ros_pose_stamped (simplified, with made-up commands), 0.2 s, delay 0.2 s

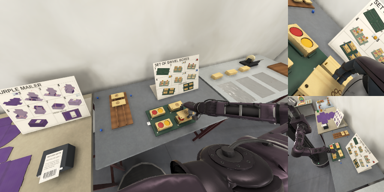R 348 -392 95, 1 1 -100, 100 7 1, 47, tips 13 7 104, 20 66 105, 5 66 105, -9 36 47, -18 35 43. Base. Camera 123 -29 645, 62 -22 -75, -33 -94 0
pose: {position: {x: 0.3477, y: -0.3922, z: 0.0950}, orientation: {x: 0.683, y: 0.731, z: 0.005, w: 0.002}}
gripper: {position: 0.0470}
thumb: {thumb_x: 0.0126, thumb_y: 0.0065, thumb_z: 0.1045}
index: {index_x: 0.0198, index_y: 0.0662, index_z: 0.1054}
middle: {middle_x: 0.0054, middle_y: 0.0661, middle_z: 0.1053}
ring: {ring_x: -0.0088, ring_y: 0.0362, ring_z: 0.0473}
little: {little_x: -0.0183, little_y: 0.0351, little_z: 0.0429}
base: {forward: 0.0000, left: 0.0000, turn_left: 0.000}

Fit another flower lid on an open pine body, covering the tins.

pose: {position: {x: 0.3397, y: -0.4107, z: 0.0727}, orientation: {x: 0.709, y: 0.705, z: 0.000, w: 0.001}}
gripper: {position: 0.0316}
thumb: {thumb_x: 0.0136, thumb_y: 0.0247, thumb_z: 0.1025}
index: {index_x: 0.0190, index_y: 0.0563, index_z: 0.1044}
middle: {middle_x: 0.0050, middle_y: 0.0572, middle_z: 0.1035}
ring: {ring_x: -0.0091, ring_y: 0.0356, ring_z: 0.0471}
little: {little_x: -0.0180, little_y: 0.0351, little_z: 0.0428}
